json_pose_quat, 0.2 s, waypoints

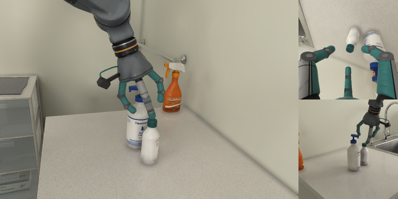R 42 -555 178, -10 -39 -92, 98 -18 -3, 75, tips 0 -46 146, 40 23 147, -39 23 147. Camera -446 -349 407, 86 -36 -37, -36 -93 8
{"arm": {"position": [0.042, -0.555, 0.178], "rotation": [0.119, 0.749, 0.631, -0.165], "gripper": 0.075, "thumb": [0.000, -0.046, 0.146], "index": [0.040, 0.023, 0.147], "middle": [-0.039, 0.023, 0.147]}}

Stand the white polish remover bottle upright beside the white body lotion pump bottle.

{"arm": {"position": [0.033, -0.537, 0.208], "rotation": [0.118, 0.750, 0.630, -0.164], "gripper": 0.076, "thumb": [0.000, -0.046, 0.147], "index": [0.041, 0.023, 0.146]}}
